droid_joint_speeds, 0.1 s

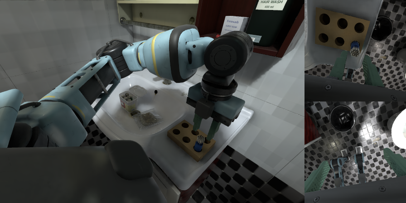R joints 141 39 -83 121 110 -98 83, 408 -143 958, 0 0 -100, 0 -100 0, 110. L joints 131 51 -79 119 103 -102 79, 443 221 928, 0 -1 -100, 16 -99 1, 33. Torso joints 296. Base. Head 59 36. Camera 192 75 1212, 41 69 -59, 86 -51 0

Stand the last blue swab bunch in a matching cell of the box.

[0.00, 0.01, 0.00, 0.01, 0.00, 0.00, 0.00, 0.00, -0.13, 0.03, -0.06, 0.05, -0.15, 0.10, -0.01, 0.70, 0.000, 0.000, 0.000, 0.00, 0.00, 0.00]
